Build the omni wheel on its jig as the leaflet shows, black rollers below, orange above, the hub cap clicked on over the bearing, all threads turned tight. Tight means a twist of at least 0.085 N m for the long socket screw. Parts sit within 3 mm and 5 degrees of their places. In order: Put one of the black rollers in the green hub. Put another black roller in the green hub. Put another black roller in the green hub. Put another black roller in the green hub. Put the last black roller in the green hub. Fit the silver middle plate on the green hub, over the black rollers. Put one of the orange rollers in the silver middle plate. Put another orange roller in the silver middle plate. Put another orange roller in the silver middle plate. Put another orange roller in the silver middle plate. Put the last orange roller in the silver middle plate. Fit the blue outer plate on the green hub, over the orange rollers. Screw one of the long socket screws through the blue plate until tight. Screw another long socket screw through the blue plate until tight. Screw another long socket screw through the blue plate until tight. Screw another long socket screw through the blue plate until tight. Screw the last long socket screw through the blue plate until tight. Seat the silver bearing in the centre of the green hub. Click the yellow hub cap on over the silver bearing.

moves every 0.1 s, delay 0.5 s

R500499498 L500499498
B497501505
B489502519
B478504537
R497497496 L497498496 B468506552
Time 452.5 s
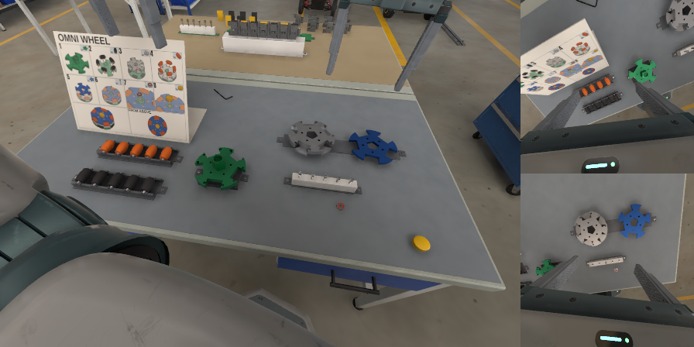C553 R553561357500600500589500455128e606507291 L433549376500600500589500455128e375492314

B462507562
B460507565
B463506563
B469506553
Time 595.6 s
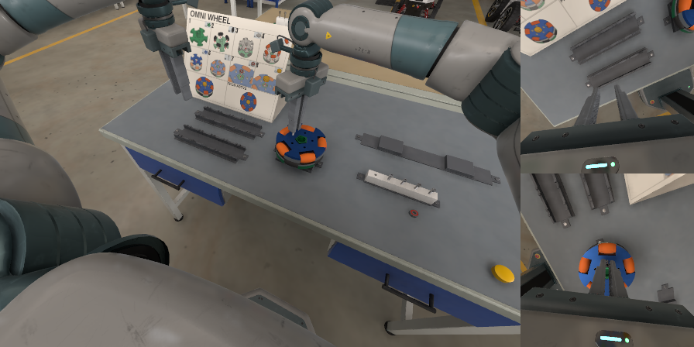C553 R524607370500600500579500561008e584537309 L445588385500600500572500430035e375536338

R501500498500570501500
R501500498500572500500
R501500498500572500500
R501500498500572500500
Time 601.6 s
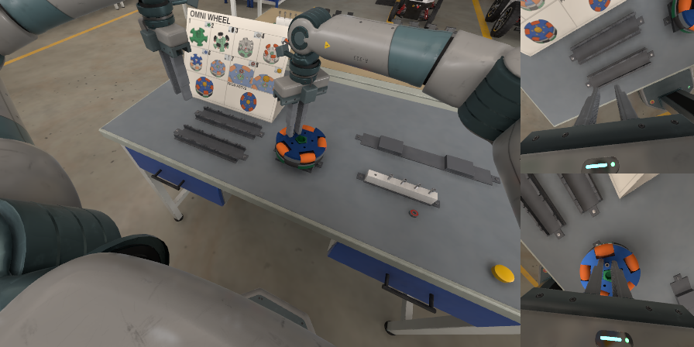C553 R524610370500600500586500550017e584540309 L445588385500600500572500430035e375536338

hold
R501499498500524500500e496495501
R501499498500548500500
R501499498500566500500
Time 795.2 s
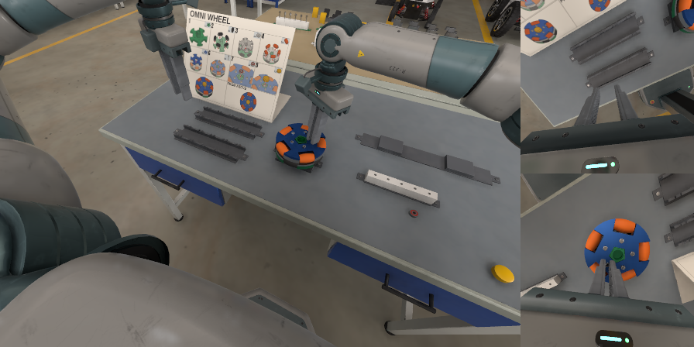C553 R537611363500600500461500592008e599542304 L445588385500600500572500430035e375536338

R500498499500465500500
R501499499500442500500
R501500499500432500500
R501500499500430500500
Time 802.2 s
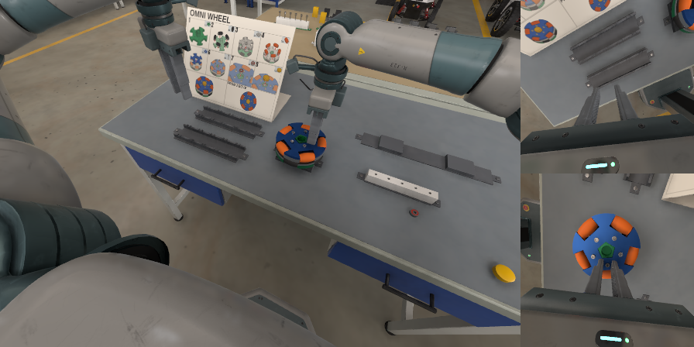C553 R537610363500600500537500593017e599540304 L445587385500600500572500430035e375536338

R501499499500430500500
R501499499500430500500
R500499499500430500500
R500499498500429500500
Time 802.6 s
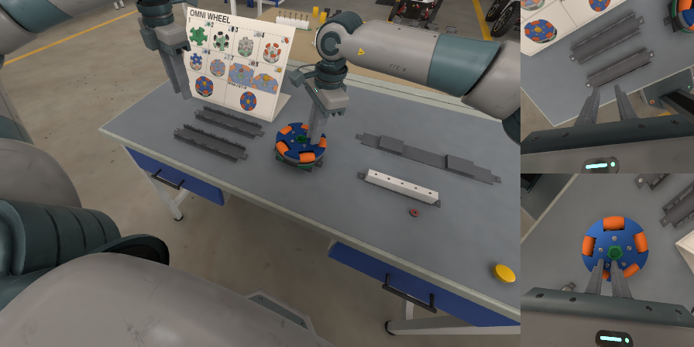C553 R537610363500600500466500594017e599542304 L445588385500600500572500430035e375536338

R500499498500429500500
R500499498500430500500
R501499499500430500500
R501499499500430500500
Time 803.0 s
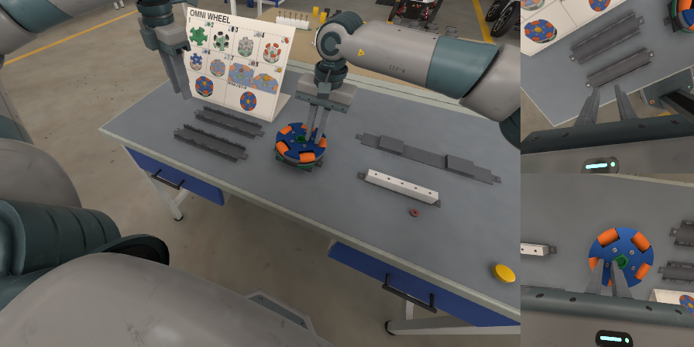C553 R537610363500600500408500539017e599543304 L445588385500600500572500430035e375536338

R500499499500430500500
R500499499500430500500
R500499498500430500500
R501499498500430500500
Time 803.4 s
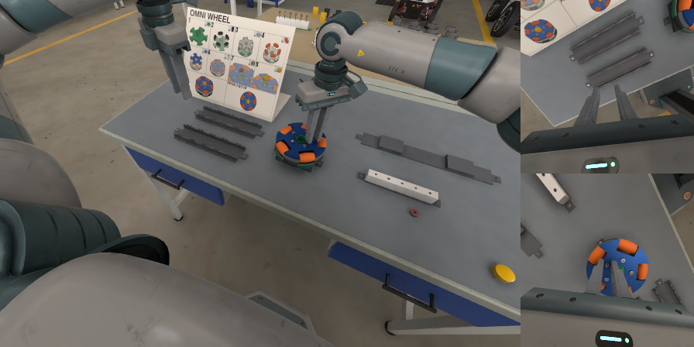C553 R537610363500600500409500458017e599544304 L445587385500600500572500430035e375536338

R501499498500430500500
R501499499500429500500
R500499499500429500500
R500499499500430500500
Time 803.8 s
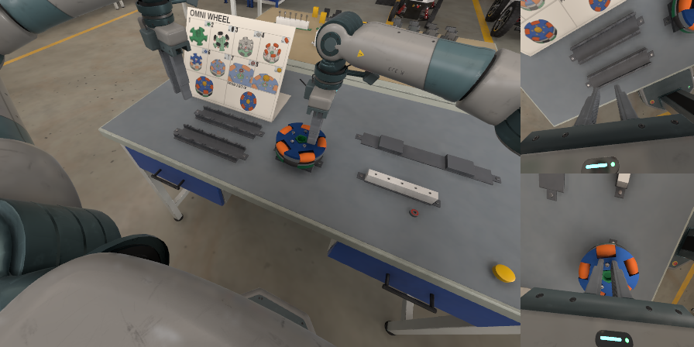C553 R537610363500600500470500405017e599545304 L445587385500600500572500430035e375536338

R500499499500430500500
R500499498500430500500
R500499498500430500500
R500499498500430500500
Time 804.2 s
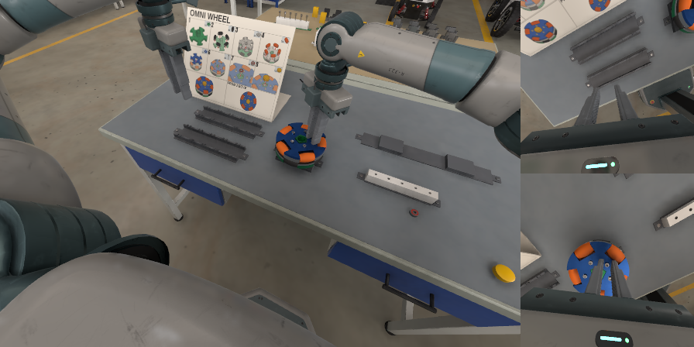C553 R537610363500600500550500413017e599545304 L445587385500600500572500430035e375536338

R501499499500430500500
R501499499500444500500
R501499499500466500483
hold
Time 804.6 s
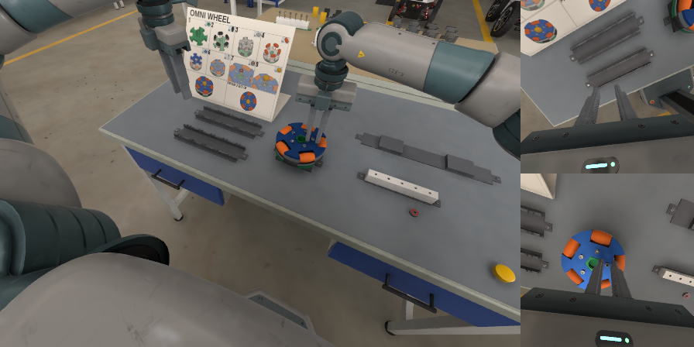C553 R537610363500600500598500479017e599546304 L445587385500600500572500430035e375536338

hold
hold
R500499499501504500500
R500499499501524500500
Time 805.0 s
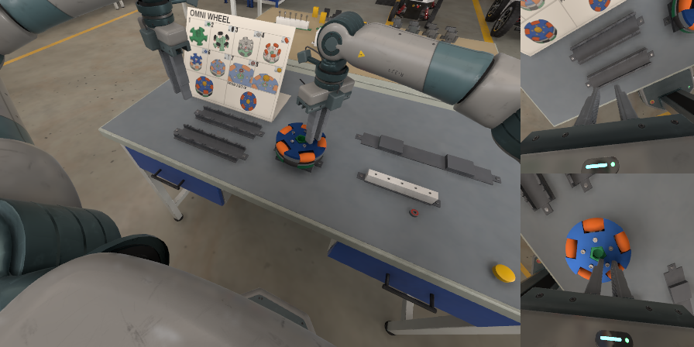C553 R537610363499600500583501555017e599547304 L445587385500600500572500430035e375536338

R500499499500547500500
R500499499500564500500
R500499499500570500500
R500499499500572500500
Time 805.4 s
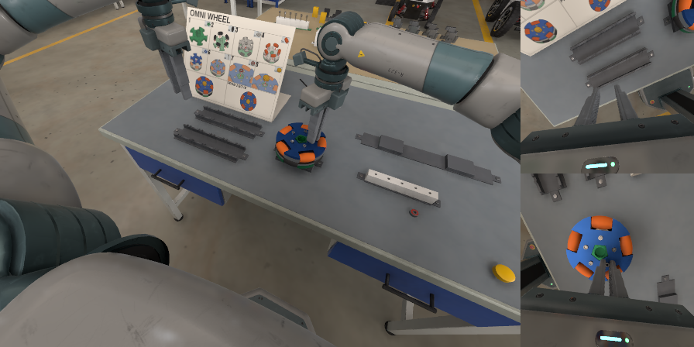C553 R537610363499600499576501565009e599547304 L445587385500600500572500430035e375536338

R500499499500572500500
R500499499500572500500
R500499499500572500500
R501499499500572500500
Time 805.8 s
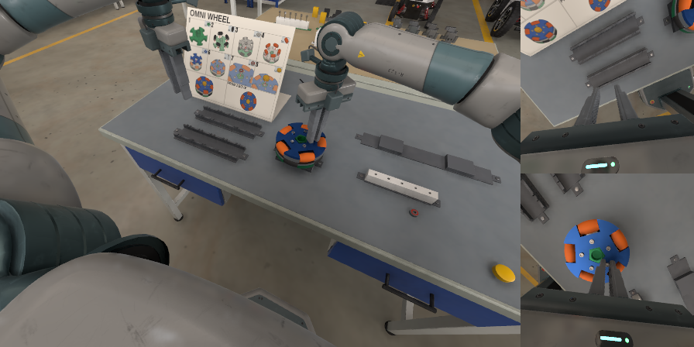C553 R537610363500600500596500527009e599546304 L445587385500600500572500430035e375536338

R501499499500572500500
R501499498500572500500
R501498498500572500500
R501498498500572500500
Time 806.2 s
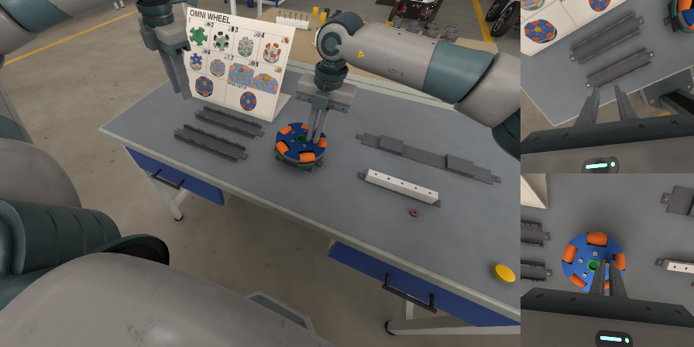C553 R537610363500600500584500446009e599546304 L445587385500600500572500430035e375536338

R501498498500573500500
R501498498500573500500
R501498498500572500500
R500498498500572500500
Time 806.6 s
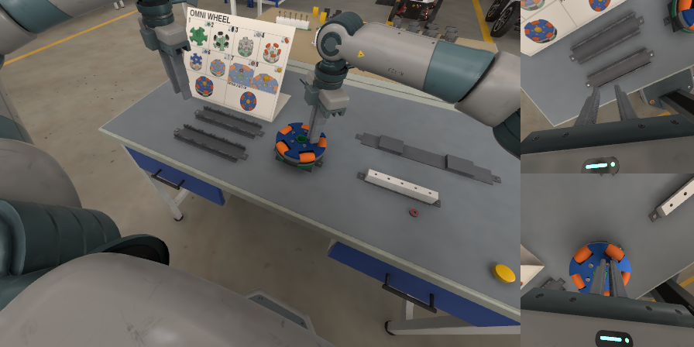C553 R537610363500600500514500401009e599546304 L445588385500600500572500430035e375536338

R500498498500572500500
R500498498500572500500
R500498498500572500500
R500498498500572500500
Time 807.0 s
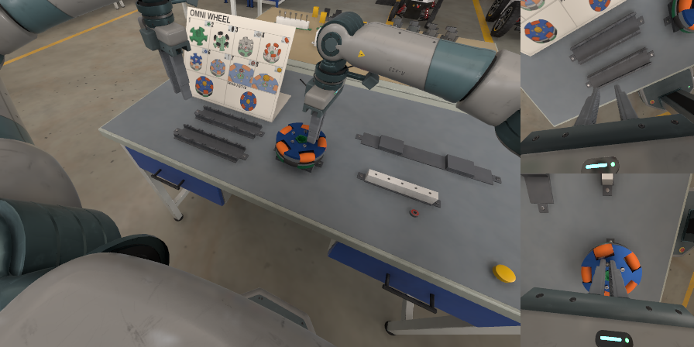C553 R537610363500600500434500424009e599545304 L445588385500600500572500430035e375536338

R500498498500572500500
R500498498500572500500e497494501
R500498498500572500500
R500498498500572500500
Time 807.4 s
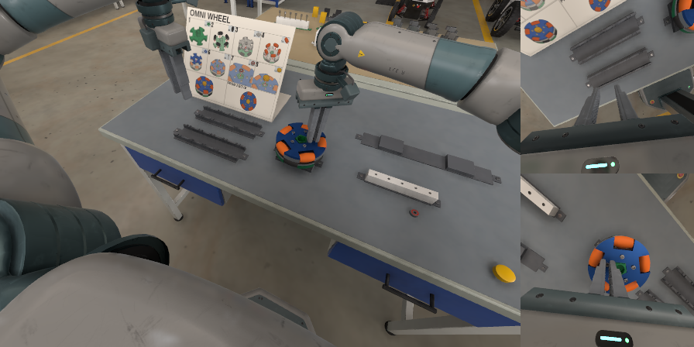C553 R537610363500600500400500500009e599544304 L445587385500600500572500430035e375536338

R500498498500572500500
R500498498500572500500
R500498498500556500500
R500498498500533500510
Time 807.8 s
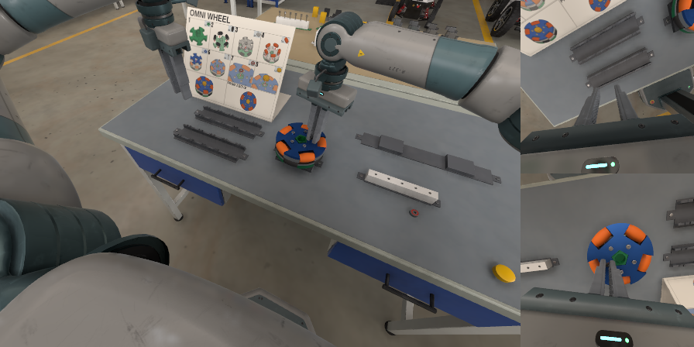C553 R537611363500600500434500575009e599543304 L445588385500600500572500430035e375536338

R500498498500497500508
R500498498500464500500
R501499499500442500500
R501499499500432500500
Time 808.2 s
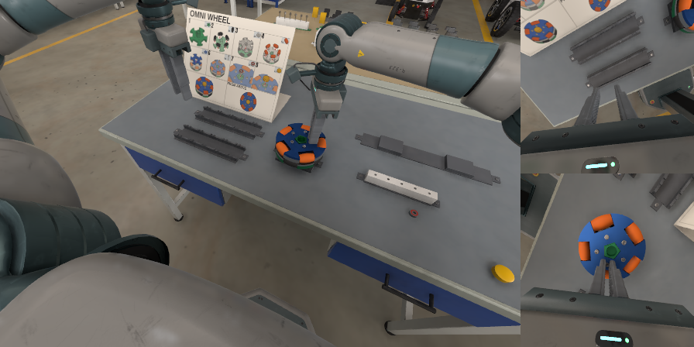C553 R537611363500600500513500599009e599541304 L445588385500600500572500430035e375536338

R501499499500430500500
R500499499500429500500
R500499499500429500500
R500499499500428501500
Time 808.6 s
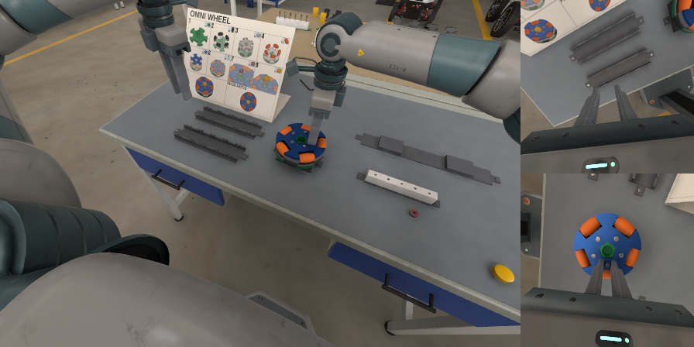C553 R537611363500600500525500597017e599541304 L445588385500600500572500430035e375536338

R501499499500428501500
R501499498500429500500
R501499498501429500500
R500499498501429500500
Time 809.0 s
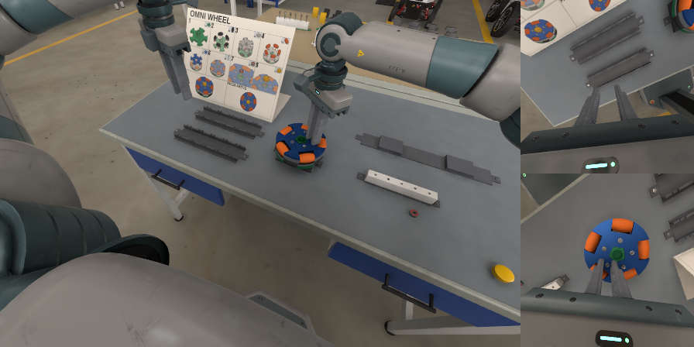C553 R537611363500600500447500585017e599542304 L445588385500600500572500430035e375536338

R500499499500429500500
R500499499500429500500
R500499499500429500500
R500499499500429500500
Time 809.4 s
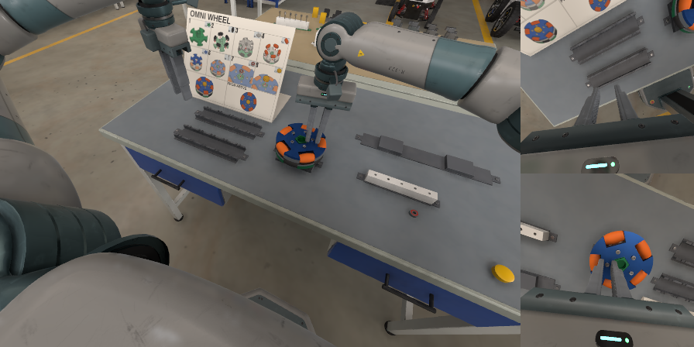C553 R537611363500600499401500517017e599544304 L445588385500600500572500430035e375536338

R501499499500429500500
R501499499500428500500
R501499498500428500500
R500499498500429500500
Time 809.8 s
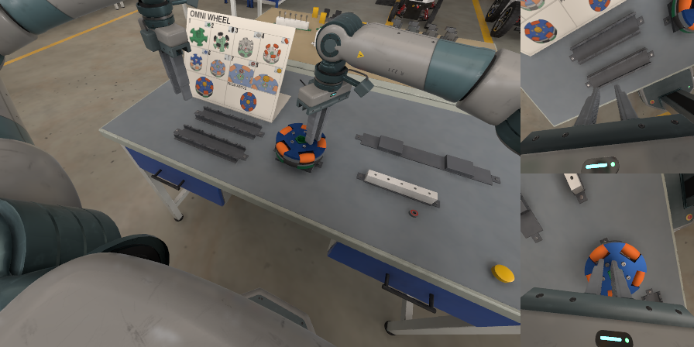C553 R537611363500600500422500438017e599545304 L445588385500600500572500430035e375536338

R500499498500429500500
R500499499500429500500
R500499499500429500500
R500499499500443500500
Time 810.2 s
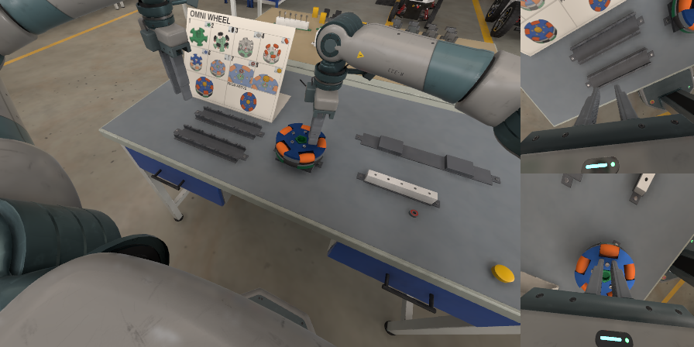C553 R537611363500600500494500400017e599545304 L445588385500600500572500430035e375536338

R500499498500465500483
hold
hold
hold
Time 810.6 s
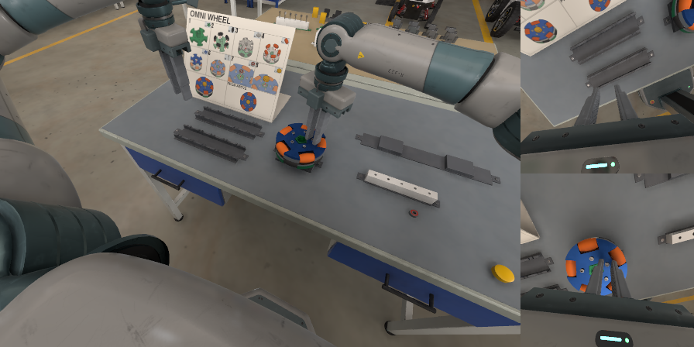C553 R537611363500600500571500429017e599546304 L445588385500600500572500430035e375536338

R500499499500501500500
hold
R500499499500506500500
R500499499500526500500
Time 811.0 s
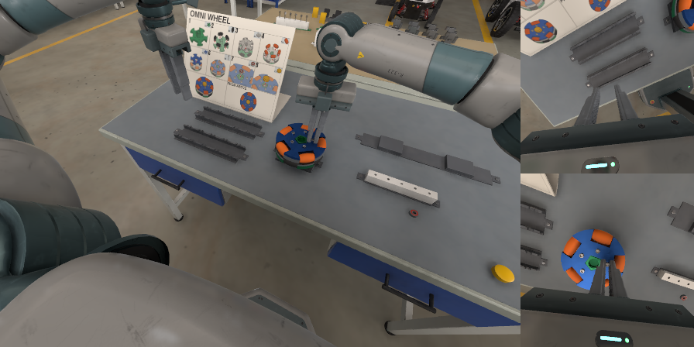C553 R537611363500600500596500473008e599546304 L445588385500600500572500430035e375536338

R500499499500548500500
R501499499500564500500
R501499499501570500500
R501499498501572500500
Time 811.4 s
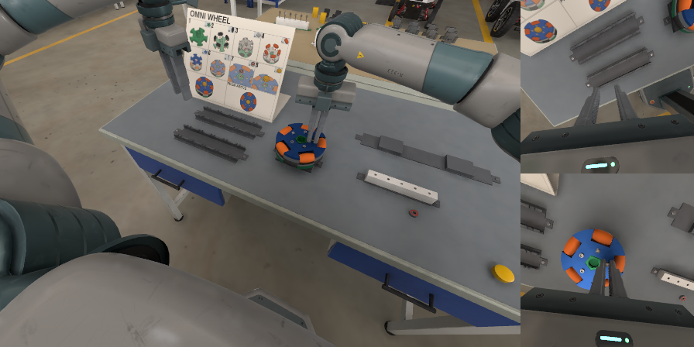C553 R537611363500600500596500473007e599546304 L445588385500600500572500430035e375536338

R501499498501572500500
R501499498500572500500
R501499498500572500500
R501499498500572500500
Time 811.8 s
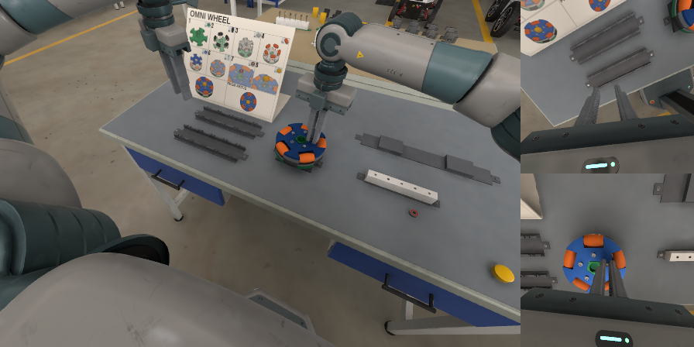C553 R537611363500600499575500434007e599546304 L445588385500600500572500430035e375536338

R501499498500572500500
R500499498500572500500
R500499498500572500500
R500499498500571500500
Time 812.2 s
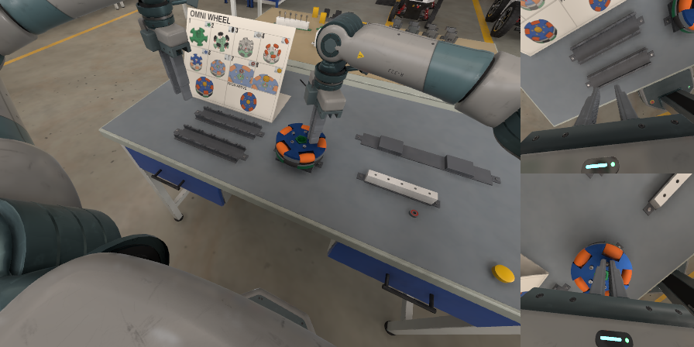C553 R537611363500600500500500400007e599546304 L445588385500600500572500430035e375536338

R500499498500571500500
R500499498500571500500
R500499498500572500500
R500499498500572500500
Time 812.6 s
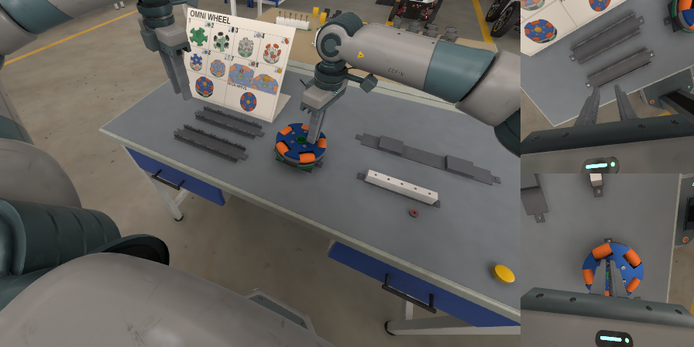C553 R537611363500600500425500434007e599545304 L445588385500600500572500430035e375536338

R500499498500572500500
R500499498500565500500
R500499498500544500500
R500499498500522500500
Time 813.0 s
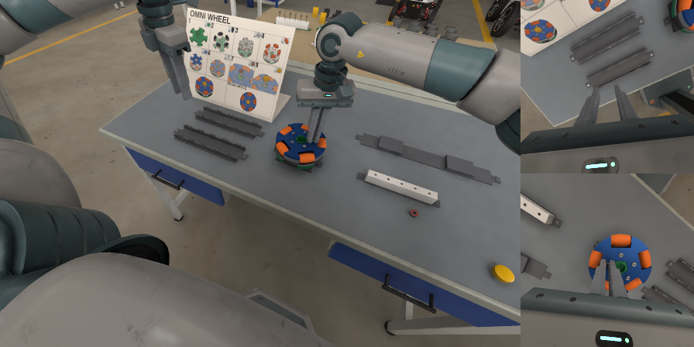C553 R537611363500600500401500512007e599544304 L445588385500600500572500430035e375536338

hold
hold
hold
hold
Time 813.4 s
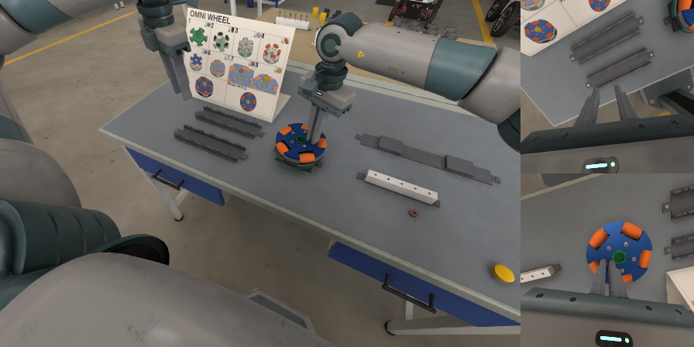C553 R537611363500600500442500581008e599544304 L445588385500600500572500430035e375536338

hold
R501499498
hold
hold
R501499498500520500500
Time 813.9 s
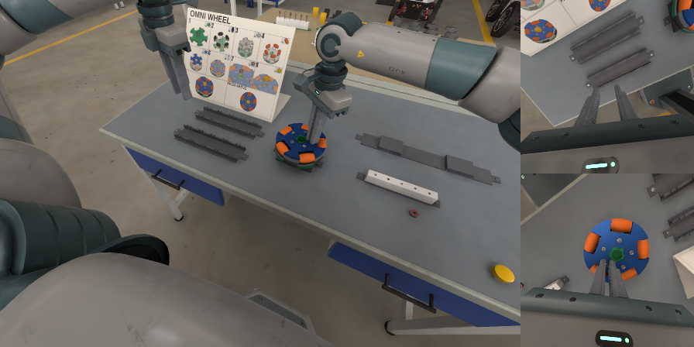C553 R537611363500600500458500591008e599543304 L445588385500600500572500430035e375536338

R501499498500536500500
R501499498500535500500
R501499498500521500500
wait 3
R501499497500500500514
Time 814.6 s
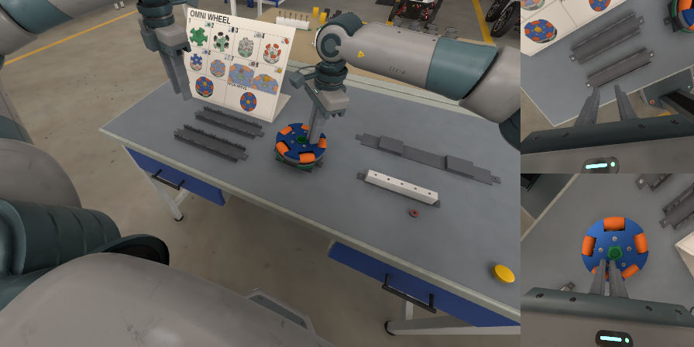C553 R537611363500600500481500598008e599543304 L445588385500600500572500430035e375536338

hold
R501498498
hold
hold
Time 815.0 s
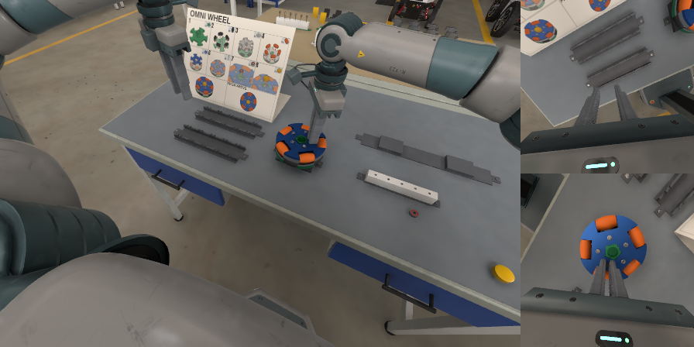C553 R537611363500600500493500600008e599543304 L445588385500600500572500430035e375536338

R501496499
R502493497
R508487493
R515483487500500500517e514487492
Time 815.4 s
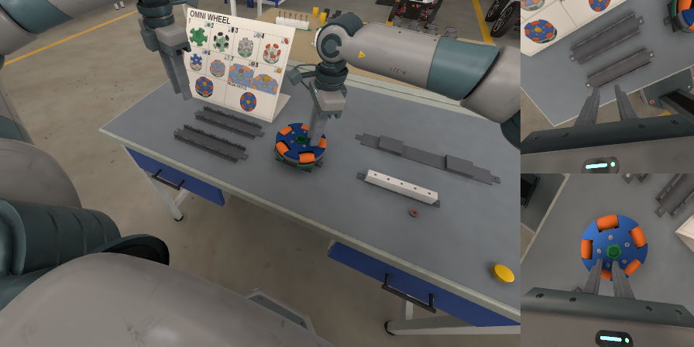C553 R537611363500600500492500600022e600543304 L445588385500600500572500430035e375536338

R529483477e529488484
R541487468
R551494460
R556500456
